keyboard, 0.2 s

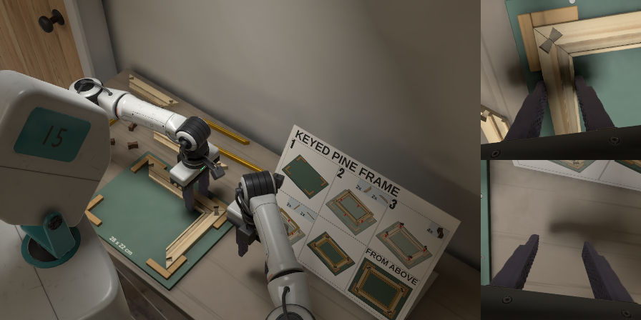R 26 1132 694, 0 100 0, 78 0 -63, 64. L -125 1195 914, -4 100 4, -63 1 -78, 42. Base. Camera 2071, -1 75 66, 100 1 0

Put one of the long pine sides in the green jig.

L> z22
